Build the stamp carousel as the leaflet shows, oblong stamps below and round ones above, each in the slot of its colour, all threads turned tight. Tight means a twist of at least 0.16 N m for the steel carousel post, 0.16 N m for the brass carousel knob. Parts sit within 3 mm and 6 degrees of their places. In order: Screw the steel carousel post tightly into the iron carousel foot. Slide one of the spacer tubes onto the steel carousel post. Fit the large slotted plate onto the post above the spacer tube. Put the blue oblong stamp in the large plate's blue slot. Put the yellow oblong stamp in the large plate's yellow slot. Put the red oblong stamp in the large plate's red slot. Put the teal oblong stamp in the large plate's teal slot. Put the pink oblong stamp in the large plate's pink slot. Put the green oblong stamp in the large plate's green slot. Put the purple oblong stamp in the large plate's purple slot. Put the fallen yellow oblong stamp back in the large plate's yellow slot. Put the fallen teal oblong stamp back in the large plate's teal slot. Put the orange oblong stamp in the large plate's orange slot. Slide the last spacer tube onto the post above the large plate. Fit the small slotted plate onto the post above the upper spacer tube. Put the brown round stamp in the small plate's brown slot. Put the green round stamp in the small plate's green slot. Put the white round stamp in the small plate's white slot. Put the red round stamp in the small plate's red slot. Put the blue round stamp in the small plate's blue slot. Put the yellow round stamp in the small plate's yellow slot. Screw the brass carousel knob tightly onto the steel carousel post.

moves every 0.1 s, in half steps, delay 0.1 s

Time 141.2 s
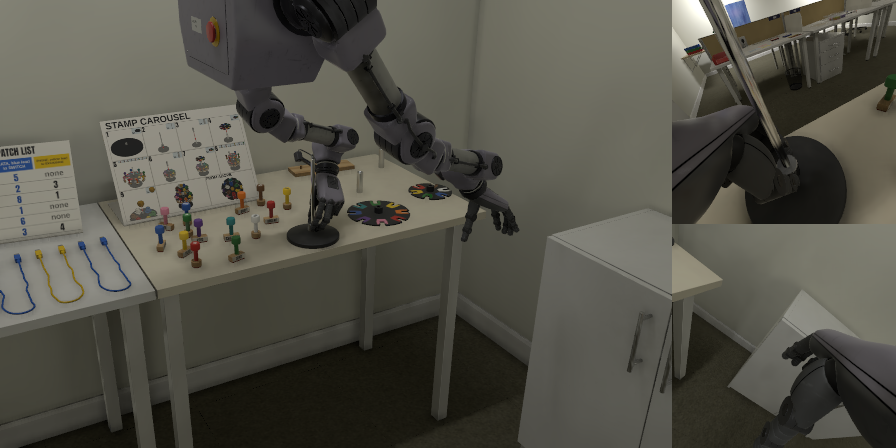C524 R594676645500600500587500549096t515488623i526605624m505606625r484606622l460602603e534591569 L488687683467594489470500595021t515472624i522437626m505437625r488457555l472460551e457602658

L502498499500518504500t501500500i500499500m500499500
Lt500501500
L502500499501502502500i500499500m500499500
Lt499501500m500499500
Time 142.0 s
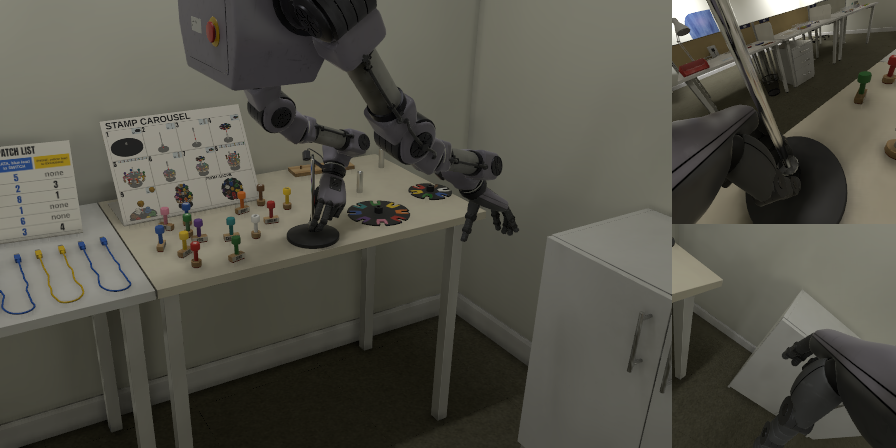C524 R594676645500600500587500549096t515488623i526605624m505606625r484606622l460602603e534591569 L488687683465593494484500599030t515477624i522432626m505432625r488458556l472460551e464602656

L500500500500498500500t500499500m500498500r500502506l501502506
L498500501500482500500r500501505l500501504
L499500503500460500500r500500503l500500503
L496502505500434500500i500501500
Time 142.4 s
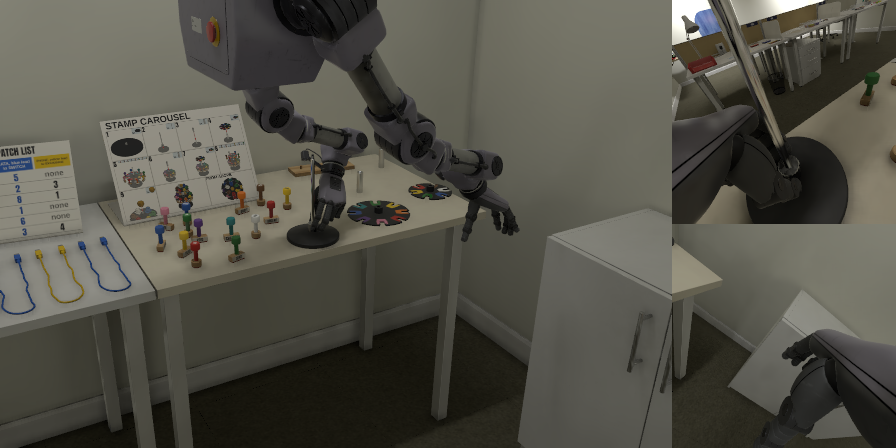C524 R594676645500600500587500549096t515488623i526605624m505606625r484606622l460602603e534591569 L488687683465593491475500597034t515478624i523429625m505429625r489460564l473462558e463602657

L496502505502406499500
L494500506502392499500r500500501
L493500504499388498500
L492500503498386497500
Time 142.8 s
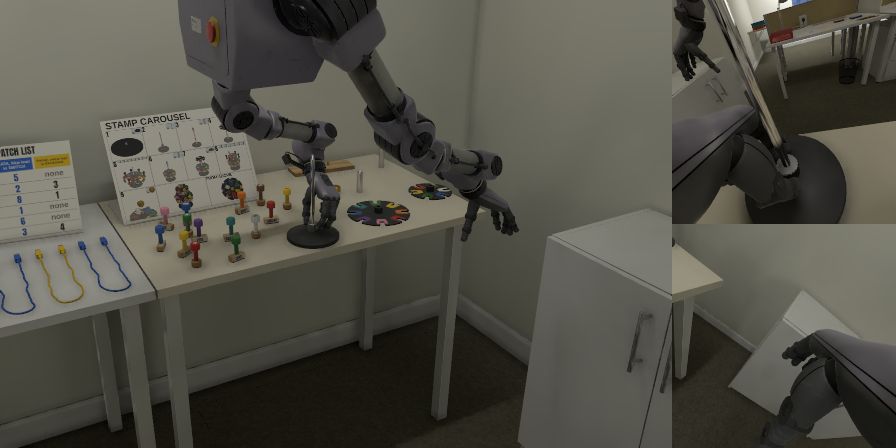C524 R593676645500600500587500549096t515488623i526605624m505606625r484606622l460602603e534591569 L488687683478593472420498560033t515477624i523429625m505429625r489460566l473462559e442603659

L494500502501388497500
L493500500501386497500
L493500497501390497500
L493500497501406497500
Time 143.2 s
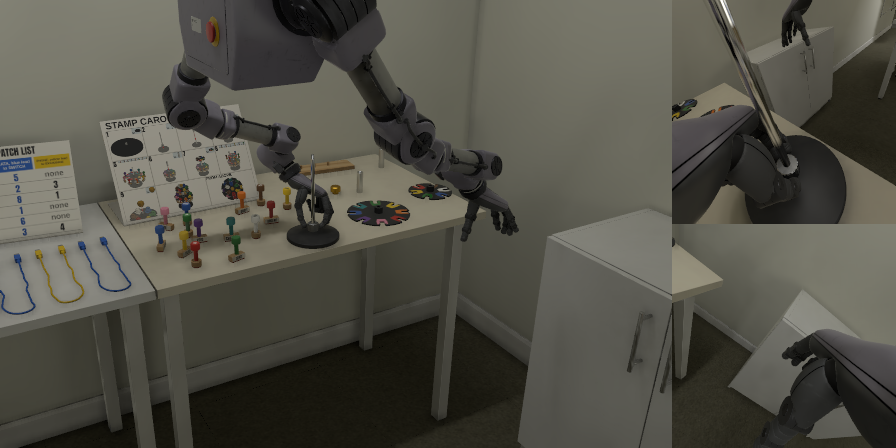C524 R593676645500600500587500549096t515488623i526605624m505606625r484606622l460602603e534591569 L487688684505593465402498482033t515477624i523429625m505429625r489460566l473462559e414599653

L498498497501428497500
L501498497502440499500
L499500498502444499500
L498500497502442499500
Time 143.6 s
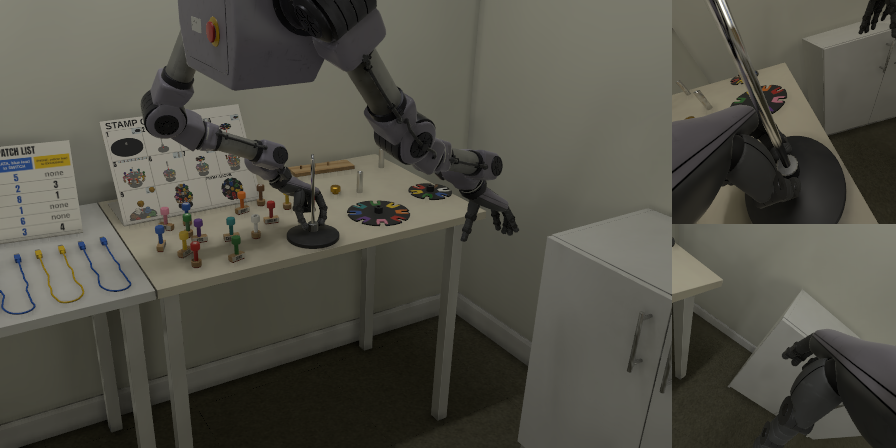C524 R594676645500600500587500549096t515488623i526605624m505606625r484606622l460602603e534591569 L487687684522593472424499435033t515477624i523429625m505429625r489460566l473462559e405600638

L500500496502444499500
L500500496502444499500
L500502496503444501500
L501502494503440501500
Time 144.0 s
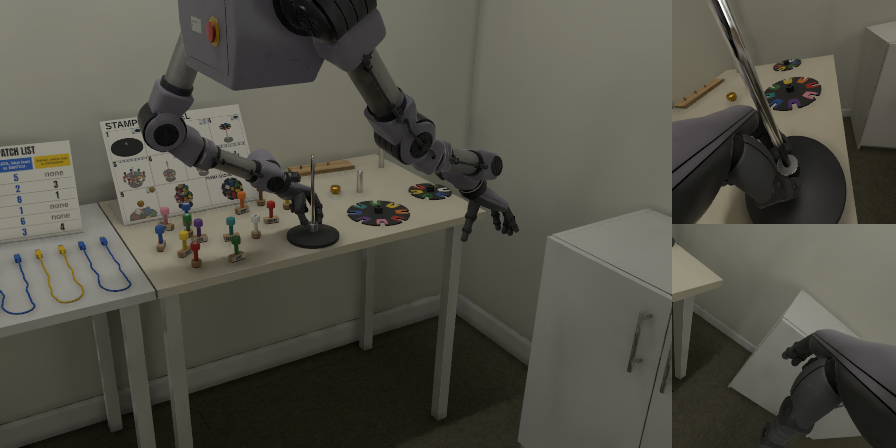C524 R594676645500600500587500549096t515488623i526605624m505606625r484606622l460602603e534591569 L487687683532593484456499410033t515477624i523429625m505429625r489460566l473462559e407603624

L503500493502434499500
L503498493502430499500
L502500496502418499500
L502500496502404499500
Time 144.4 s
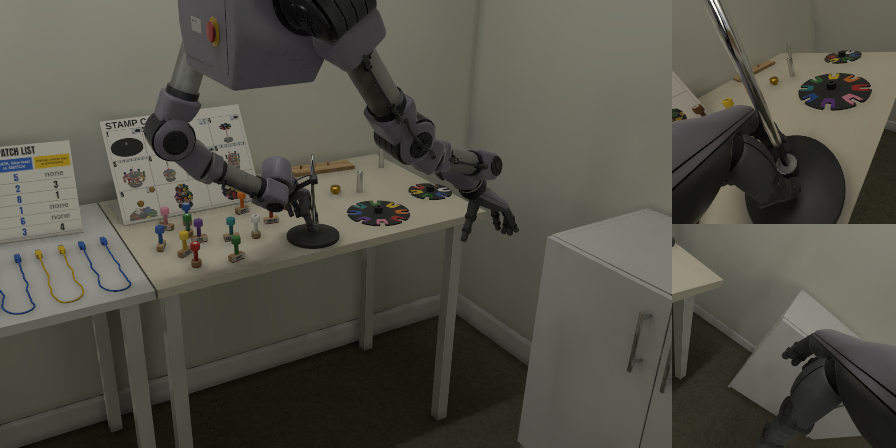C524 R593676645500600500587500549096t515488623i526605624m505606625r484606622l460602603e534591569 L487687683535594501504500400033t515477624i523429625m505429625r489460566l473462559e413605613

L504500495502392499500
L506500494500388500500
L507500496500388500500
L508500497498388501500
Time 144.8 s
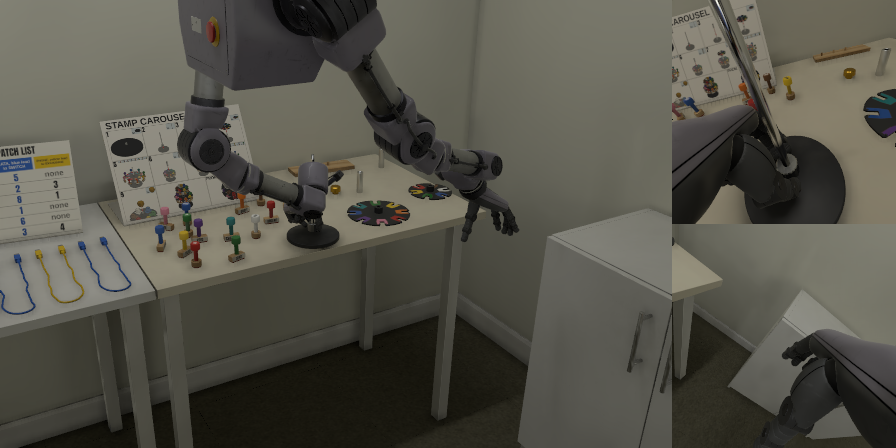C524 R594676645500600500587500549096t515488623i526605624m505606625r484606622l460602603e534591569 L487687683525593527574500432033t515477624i523429625m505429625r489460566l473462559e432610607

L508500497498400501500
L506500498498420501500
L502500499498450501500t500498500i500503500m500503500
L500500500498478501500t500496500i500504500m500505500
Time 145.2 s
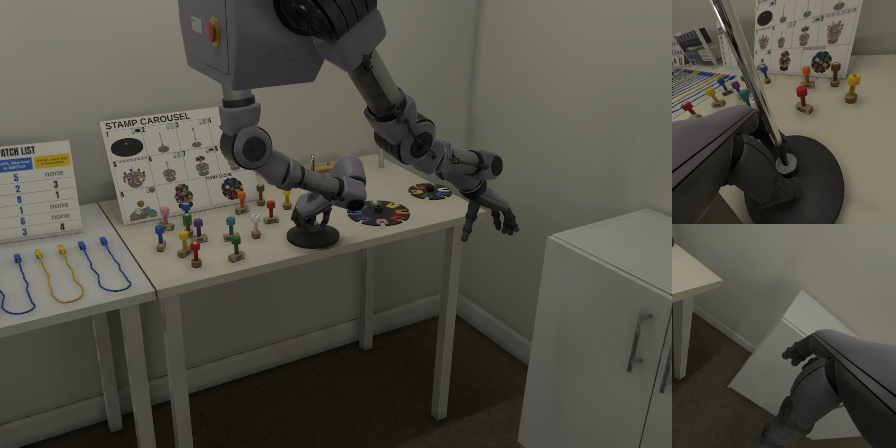C524 R594676645500600500587500549096t515488623i526605624m505606625r484606622l460602603e534591569 L488687683504593537600499491033t515477624i523430625m505429625r489460566l473462559e453612615

Li500504500
L500500500498500501500t500496500i500505500m500505500
Lt500497500i500502500m500505500
Lt500497500i500499500m500505500
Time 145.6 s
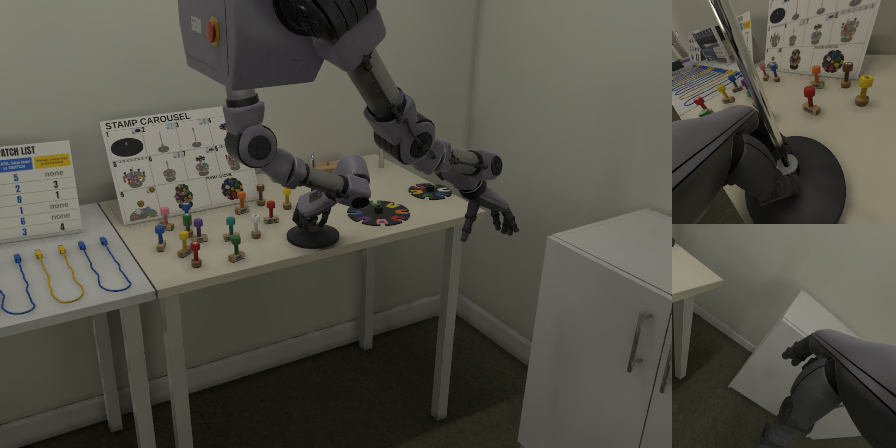C524 R593676645500600500587500549096t515488623i526605624m505606625r484606622l460602603e534591569 L487687682501593536600500496024t515473624i522434625m505434625r489460566l473462559e456611618

Li500502499m500501499
Lt500494498i500505499m500502498r500500498l500500498
Li500504499r500500497
Lm500503499l500500497
Lt501494499i500504499m500504499r500500497
Lr500500497l500500498
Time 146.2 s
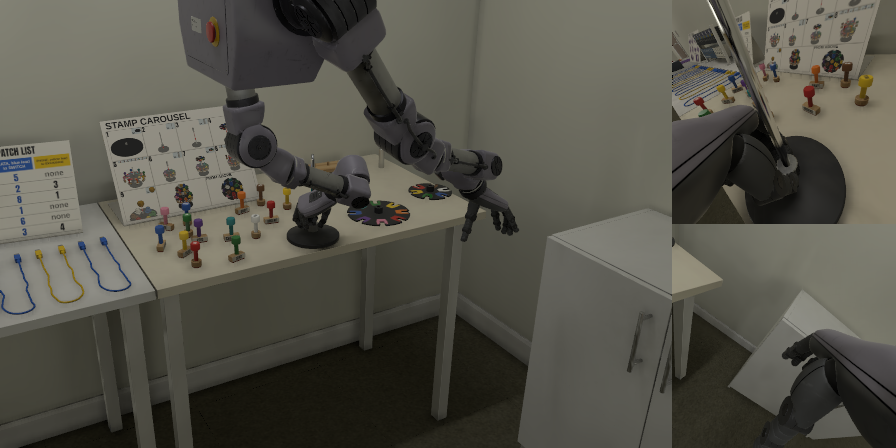C524 R593676645500600500587500549096t515488623i526605624m505606625r484606622l460602603e534591569 L487687683501593536600500496023t515472624i522434625m505435625r489460563l473462557e456611618

Ll500500498
Lt501493498r500500497l500500498
Ll500500498
Lr500499497l500499498
L500500500500504500500i500505499r500499497l500499498
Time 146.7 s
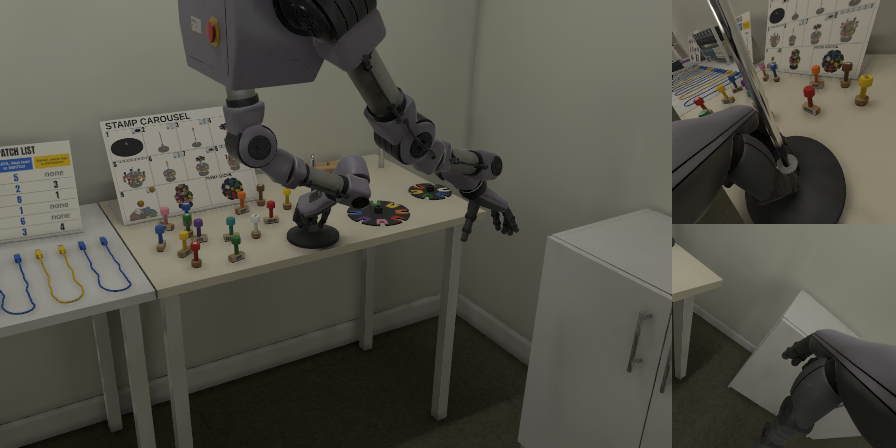C524 R593676645500600500587500549096t515488623i526605624m505606625r484606622l460602603e534591569 L487687682501593536600500496022t515472624i522434625m505435625r489460559l473462554e456611618

L500500500500522500500t501493498m500504498l500499498
L498500501500546500500t501492498r500499498
L495502503500576500500m500505498l500499499
L495500503500600500500t500491498r500498499
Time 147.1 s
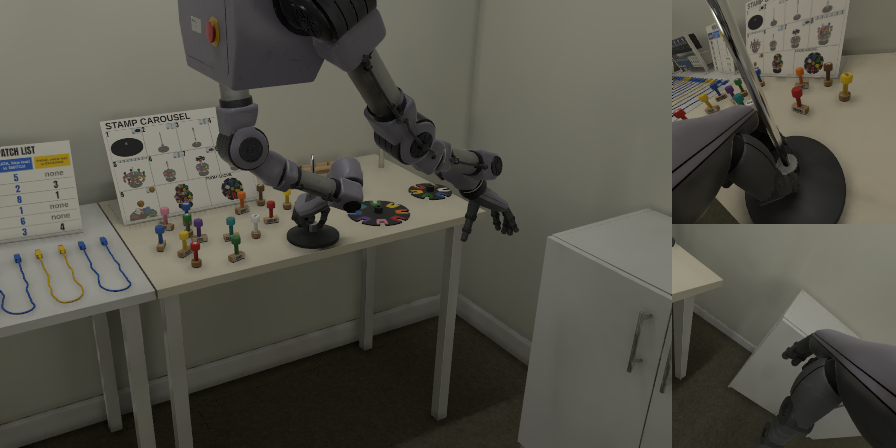C524 R593676645500600500587500549096t515488623i526605624m505606625r484606622l460602603e534591569 L487687682507593535598500480022t516471623i522434625m505435625r488458556l473461552e451612614

L493500504502610499500i500505499r500499500l500499499
L494500506501612497500l500499499
L497500507499612498500
L498500508499610498500
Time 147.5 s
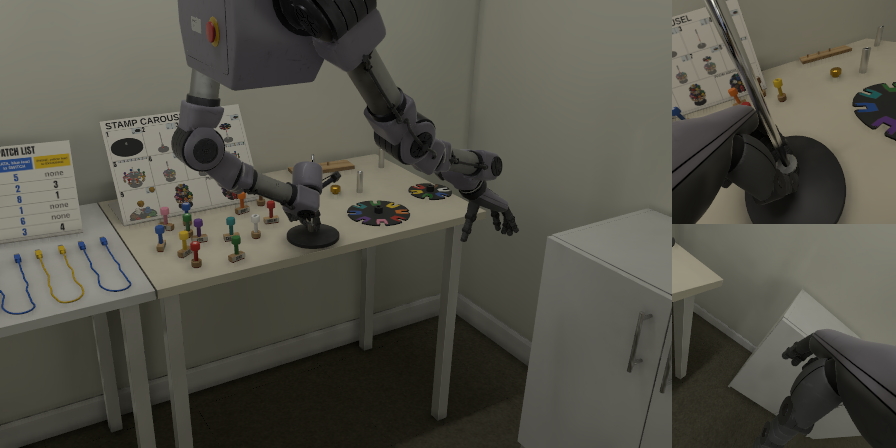C524 R593676645500600500587500549096t515488623i526605624m505606625r484606622l460602603e534591569 L487687683531594517548500412021t515471624i522435625m505435625r488457556l472460551e429609607

L500500507501594497500
L500500504501580497500
L500500504500574500500
L500500504500566500500
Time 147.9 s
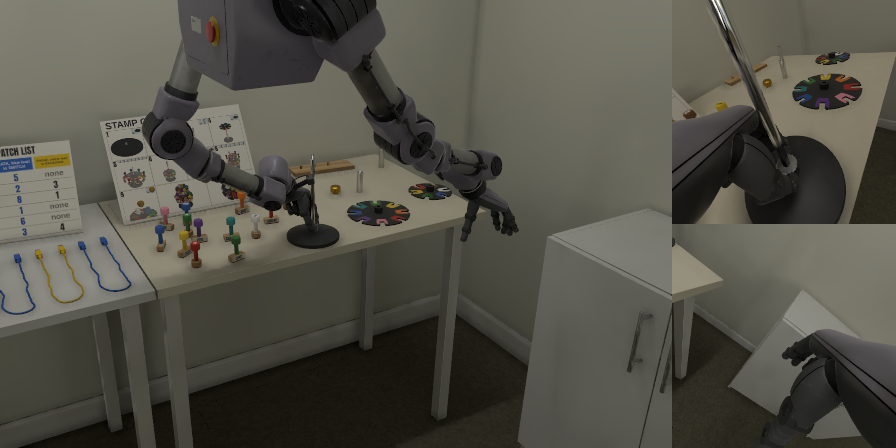C524 R593676645500600500587500549096t515488623i526605624m505606625r484606622l460602603e534591569 L487687683535594494482500402021t515471624i522435625m505436624r488457556l472460551e412605615

L502500503500558500500
L502500503500556500500
L502500503500556500500
L504500502500556500500
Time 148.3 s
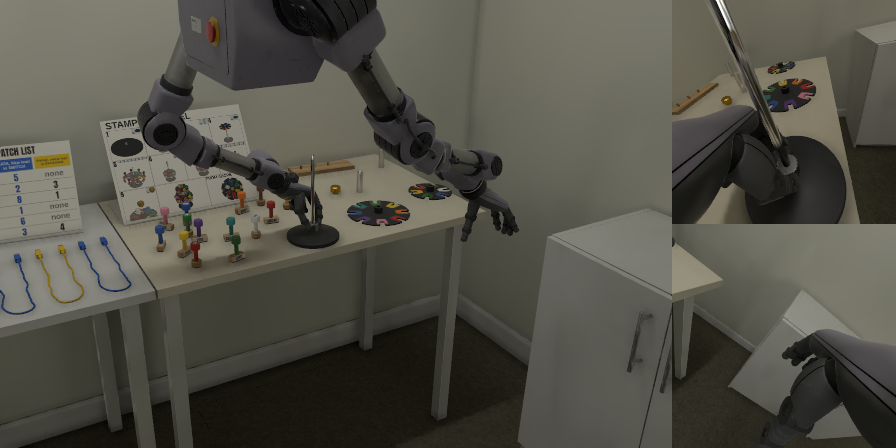C524 R593676645500600500587500549096t515488623i526605624m505606625r484606622l460602603e534591569 L487687683529593480443500418021t515472624i522435625m505436624r488457556l472460551e406603625

L504500502498556501500
L504500502498556501500
L504500502498560501500
L506502501498576501500
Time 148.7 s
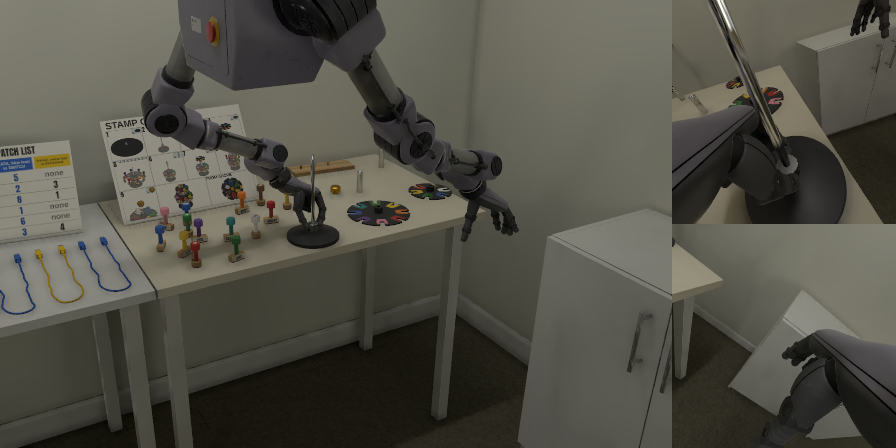C524 R593676645500600500587500549096t515488623i526605624m505606625r484606622l460602603e534591569 L487687683519594470415500448021t515472624i522435625m505436624r488457556l472460551e405600639

L507500500498596501500
L507500500498608501500
L508500497498612501500m500503500
L508500497498612501500
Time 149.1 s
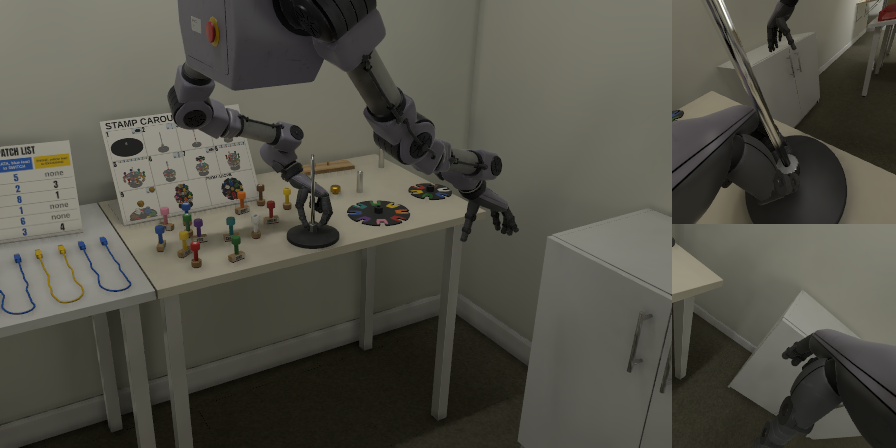C524 R593676645500600500587500549096t515488623i526605624m505606625r484606622l460602603e534591569 L487688684495594466401500515021t516472624i522435625m505436624r488457556l472460551e417600655

L507500496498612501500
L506500494498612504500
L505500492499614506500
L505498492500596504500
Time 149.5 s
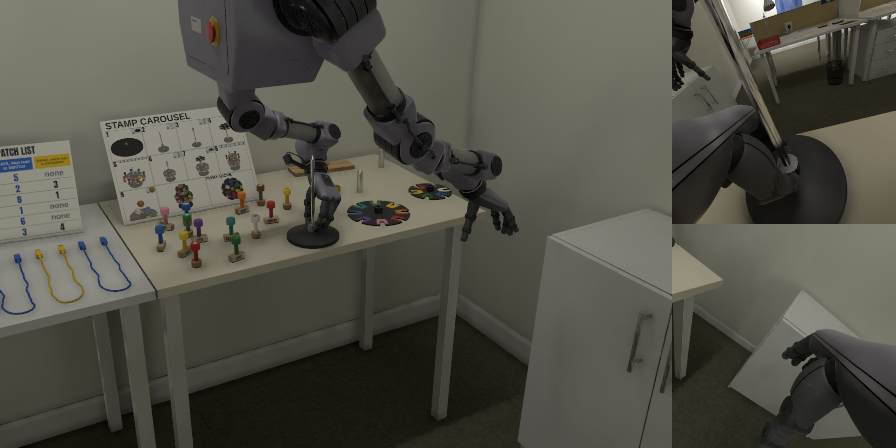C524 R593676645500600500587500549096t515488623i526605624m505606625r484606622l460602603e534591569 L488688683472594480443500582021t516472624i522435625m505436625r488457556l472460551e446603660

L503498493500570504500t499492498m500503499
L501498494500542504500t499497499i500502499m500501499
L501498497t500501500i500499500m500499500
L500500500499504503500
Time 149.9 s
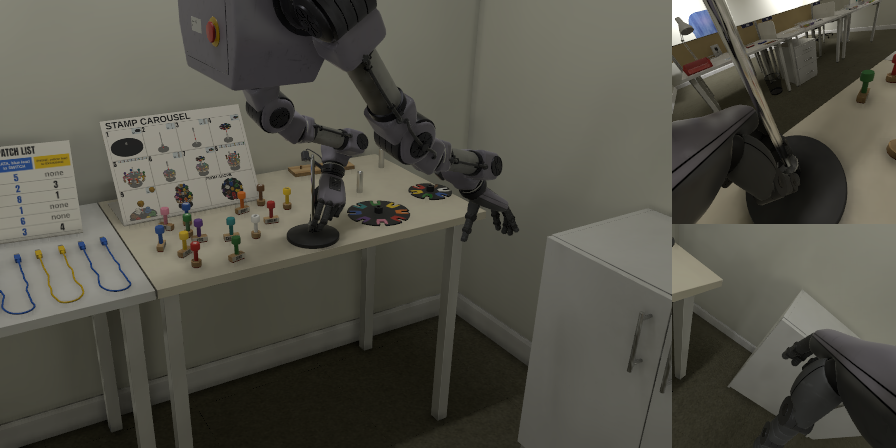C524 R593676645500600500587500549096t515488623i526605624m505606625r484606622l460602603e534591569 L488687683466594494483500599022t516473624i522435625m505436625r488457556l472460551e463602657

Li500499500m500499500
Lt500501500i500499500m500499500
Lt500502500i500498500m500497500
Lt500504500i500497500m500496500
Lt500503500m500497500
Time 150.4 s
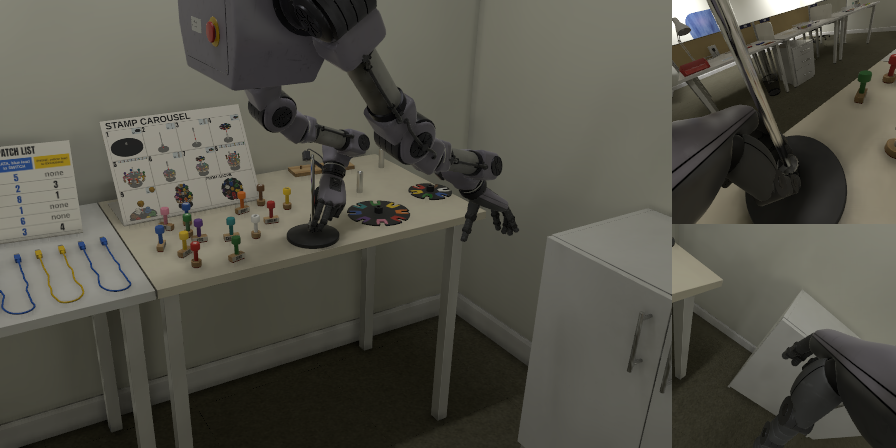C524 R593676645500600500587500549096t515488623i526605624m505606625r484606622l460602603e534591569 L488687683465593494484500599025t516474624i522433625m505434625r488457556l472460551e464602657

Li500498500m500497500r500502504l500502504
L500500500500498500500t499500500r500501505l500501504
L500500500500482500500t499500500i500499500r500501505l500501505
L498500501500460500500r500501506l500501505
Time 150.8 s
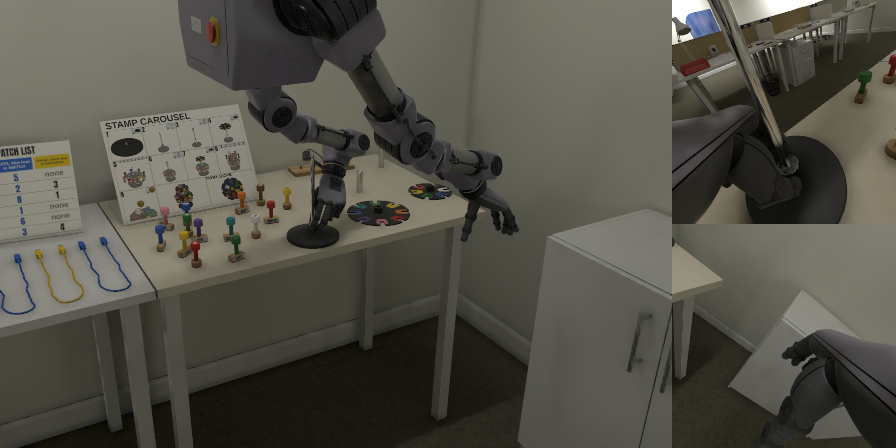C524 R593676645500600500587500549096t515488623i526605624m505606625r484606622l460602603e534591569 L488687683465593494484500599032t516477624i523430625m505430625r488458558l473461552e464602657

L494500506500430500500
L494502506500404500500r500501504l500501503
L492500505500392500500
L492500503499388498500l500500501
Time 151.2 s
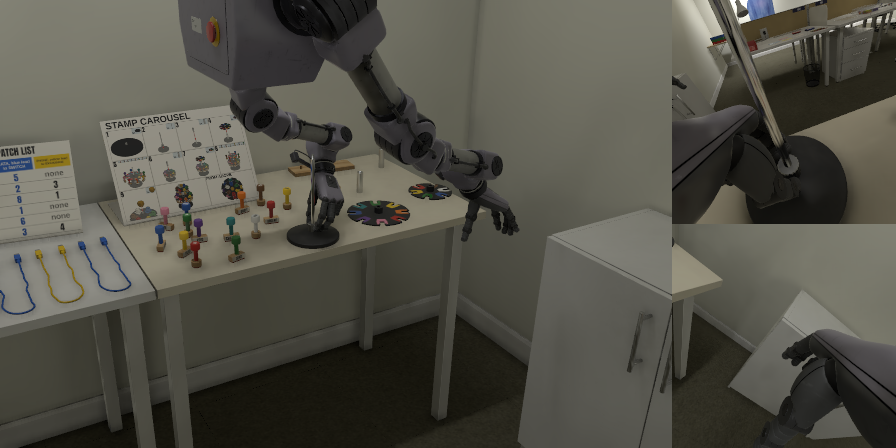C524 R594676645500600500587500549096t515488623i526605624m505606625r484606622l460602603e534591569 L488688683471593479441499581033t515477624i523429625m505429625r489460565l473462558e450603660

L494500502501388497500
L494500502501388497500
L492500498501386497500
L491502496501388497500
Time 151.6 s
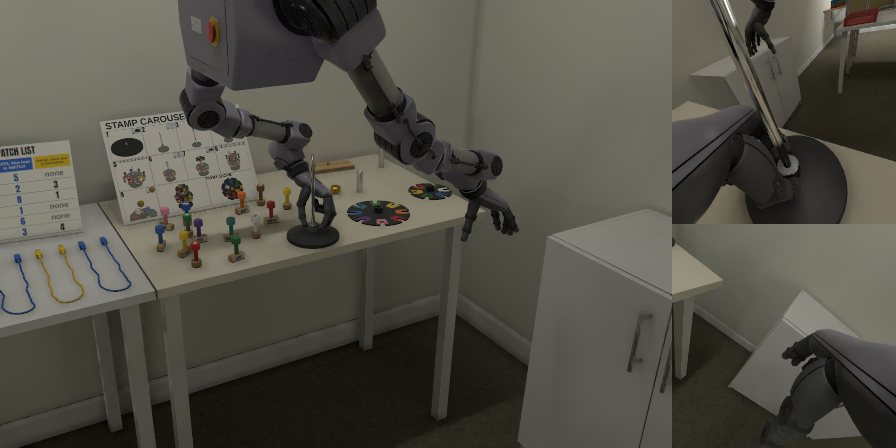C524 R594676645500600500587500549096t515488623i526605624m505606625r484606622l460602603e534591569 L488688684494593465401499513033t515477624i523429625m505429625r489460566l473462559e420600656

L492500495501400497500
L497498495501416497500
L499498498502426499500
L499500498503434498500
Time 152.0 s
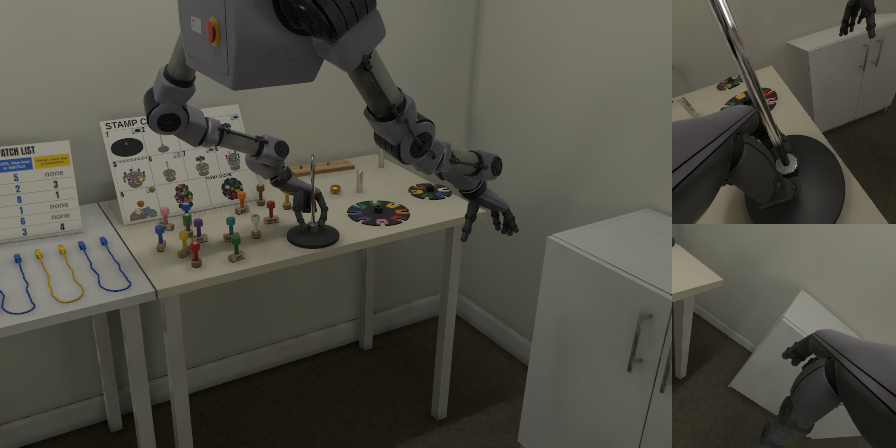C524 R593676645500600500587500549096t515488623i526605624m505606625r484606622l460602603e534591569 L487688683519593470417499444033t515477624i523429625m505429625r489460566l473462559e405600640

L500500496503440498500
L498500494502444499500
L500502496502444499500
L501502494500442500500
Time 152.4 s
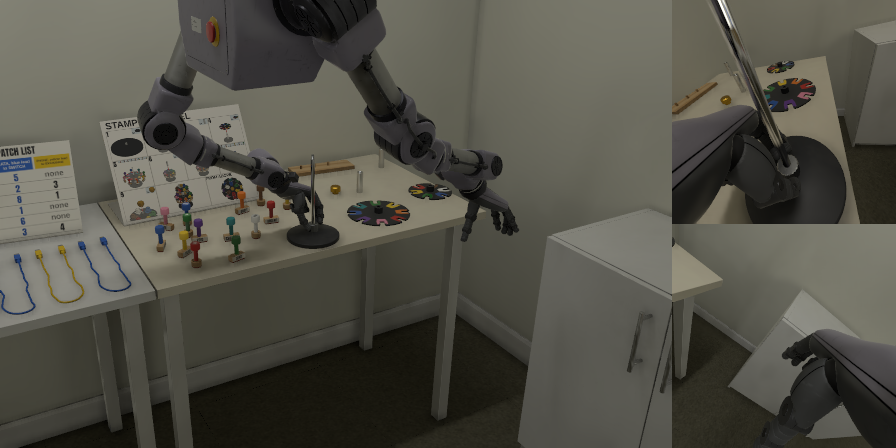C524 R594676645500600500587500549096t515488623i526605624m505606625r484606622l460602603e534591569 L487687683531593482451499413033t515477624i523429625m505429625r489460566l473462559e407603624

L503502493500438500500
L502500496502434499500
L502498496502426499500
L501498494502408499500
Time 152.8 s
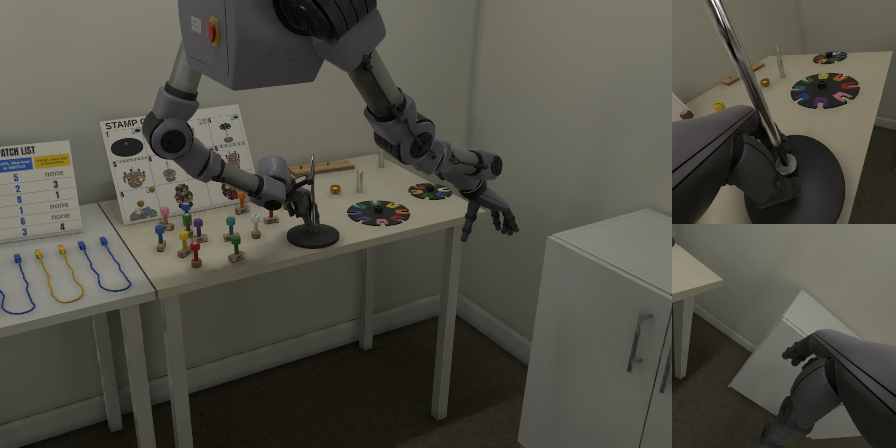C524 R593676645500600500587500549096t515488623i526605624m505606625r484606622l460602603e534591569 L487688683536593497494499400033t515477624i523429625m505429625r489460566l473462559e412605614

L503500493500396500500
L506500494500392500500
L508500497501390502500
L506500498499390503500
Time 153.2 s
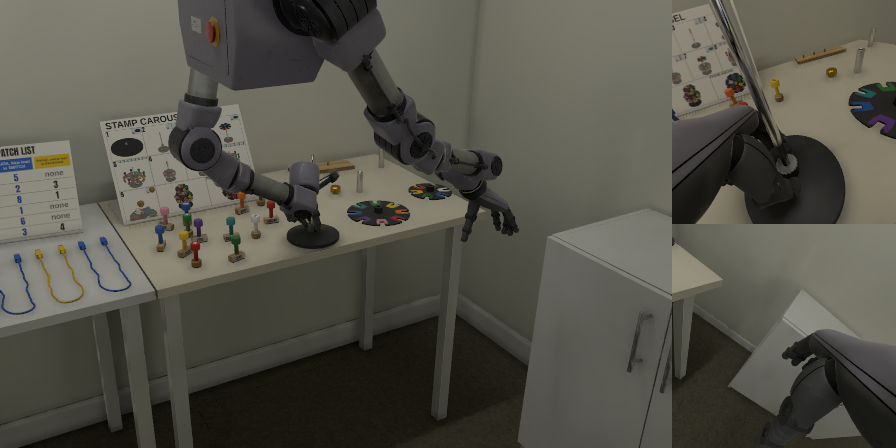C524 R594676645500600500587500549096t515488623i526605624m505606625r484606622l460602603e534591569 L487687683529593522562499422033t515477624i523429625m505429625r489460566l473462559e430610607

L508500497498398501500
L506500498498420501500
L502500499498448501500t500498500i500503500m500503500
L500500500498474501500t500496500i500505500m500505500
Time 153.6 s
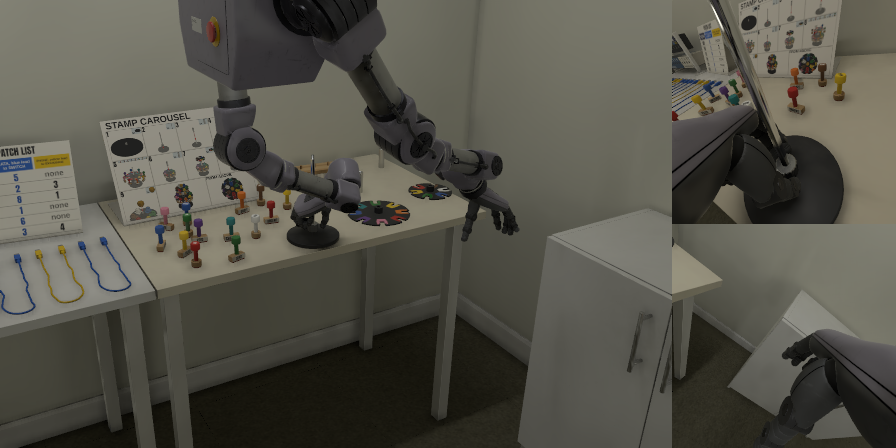C524 R594676645500600500587500549096t515488623i526605624m505606625r484606622l460602603e534591569 L488687683508593536598500481033t515477624i523429625m505429625r489460566l473462559e451612614

hold
Lt500497500i500505500m500505500
Lt500497500i500505500m500505500
Li500501500m500505500
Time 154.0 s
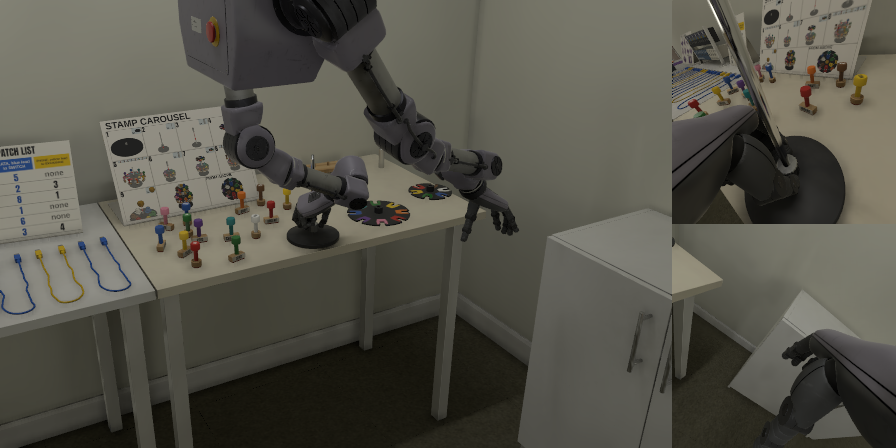C524 R593676645500600500587500549096t515488623i526605624m505606625r484606622l460602603e534591569 L487687683503593536600500492024t515473624i522434626m505435625r489460566l473462559e455611617

Li500502499m500501499
Lt500494498i500504498m500502498r500500498l500500499
Lt501490497i500506498m500504497r500500497l500500497
Lm500505498
Li499506499r500500497
Lr500500497l500500498
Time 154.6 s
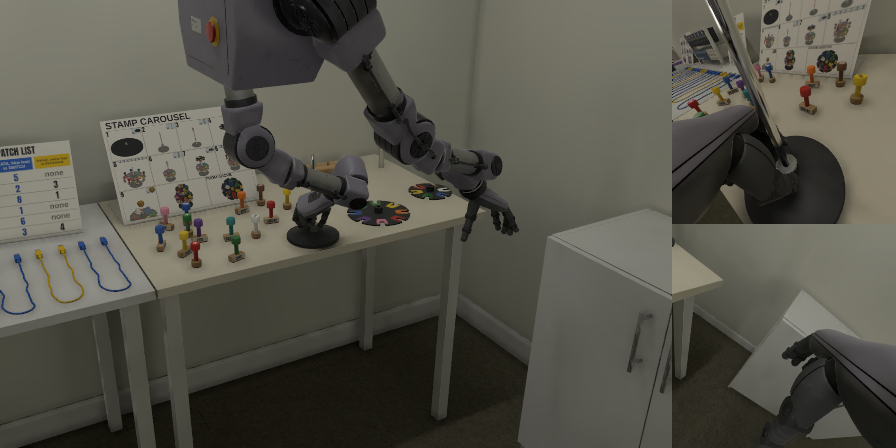C524 R593676645500600500587500549096t515488623i526605624m505606625r484606622l460602603e534591569 L487687683503593536600500492021t515472624i522435625m505436625r489460563l473462557e455611617

Ll500500498
Lr500500497l500500498
Ll500499498
L500500500500510500500
L497500499500532500500r500499498l500499498
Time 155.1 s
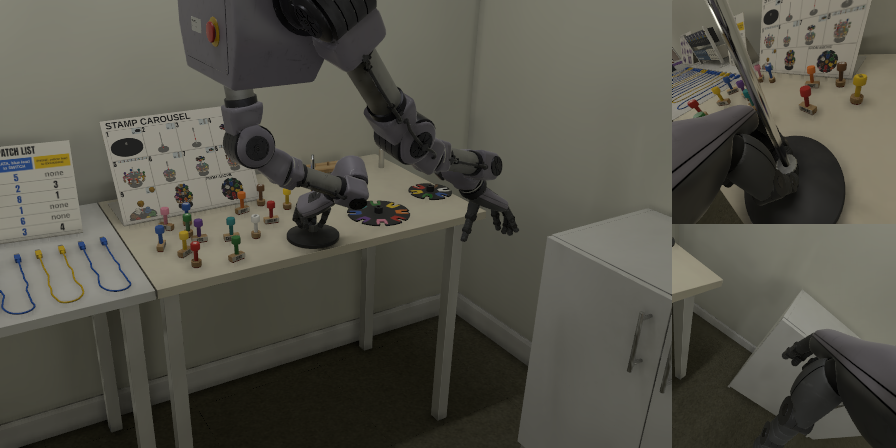C524 R593676645500600500587500549096t515488623i526605624m505606625r484606622l460602603e534591569 L487687683503593536600500492021t515472624i522435625m505436625r489460559l473462554e455611617

L496500500500560500500
L494500502500586500500
L495500503500602500500r500499499l500499499
L496500505502610499500
